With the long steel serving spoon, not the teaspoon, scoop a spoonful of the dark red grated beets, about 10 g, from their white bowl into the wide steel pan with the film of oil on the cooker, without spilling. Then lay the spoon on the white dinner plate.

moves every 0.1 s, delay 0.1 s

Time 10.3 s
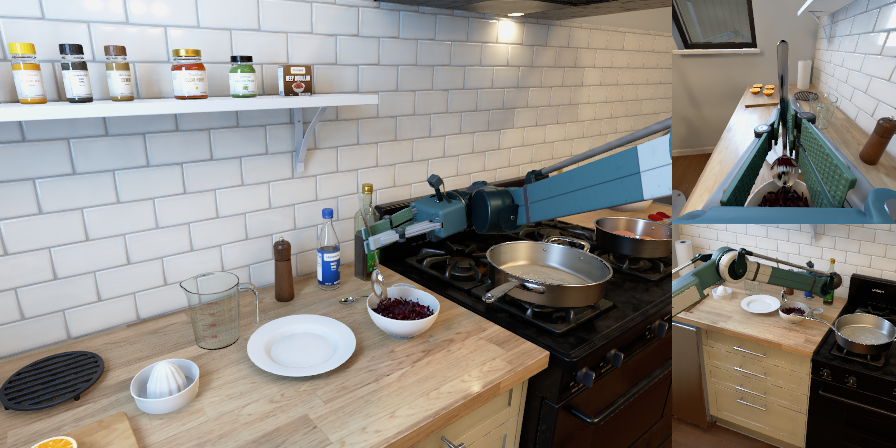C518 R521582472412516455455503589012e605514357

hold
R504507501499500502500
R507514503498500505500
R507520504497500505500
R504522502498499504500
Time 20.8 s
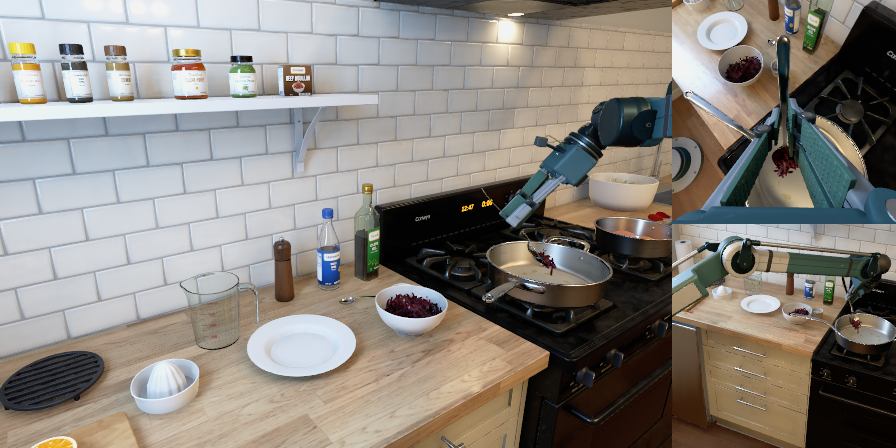C518 R614582513437577509518504598011e640494349

R524495496503500519500
R526495496503500519500
R526496496503500518500
R527497495503500518500
R527497494503499518500
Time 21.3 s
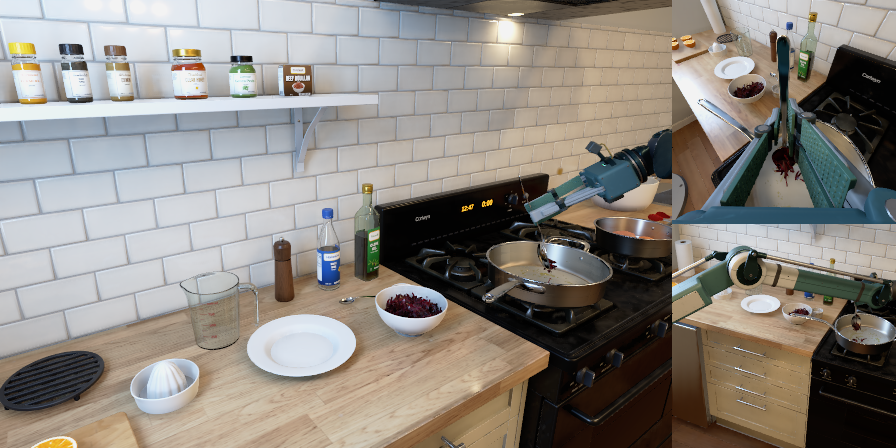C518 R628579510415550515519503598011e655499348

R528498494503499519500
R528499495503499519500
R529501495503499518500
R528502494503499518500
R528504494503499519500
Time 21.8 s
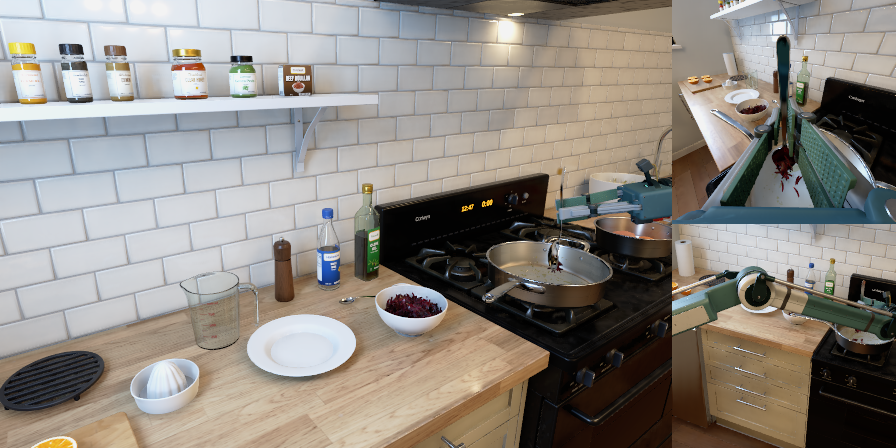C518 R644578507403518517518503598011e668513350

R526506496503499518500
R520506497503499514500
R513505497502500510500
R506502499501500506500
hold
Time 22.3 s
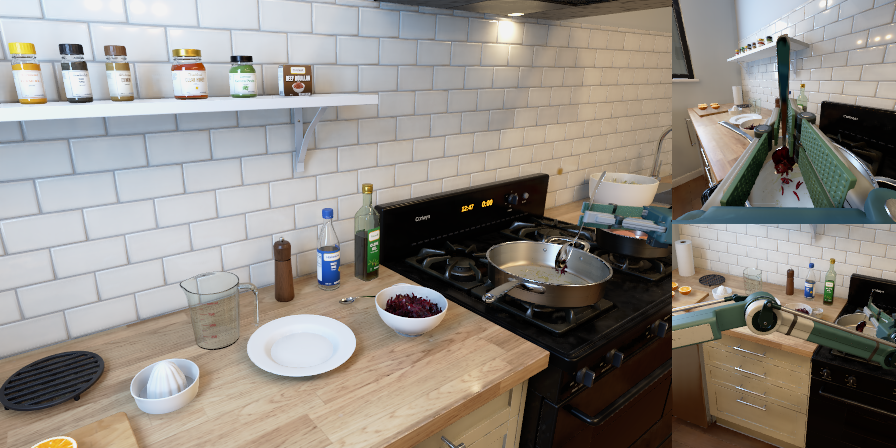C518 R657580504402488517517502599011e676534352

R499500500
hold
hold
hold
hold
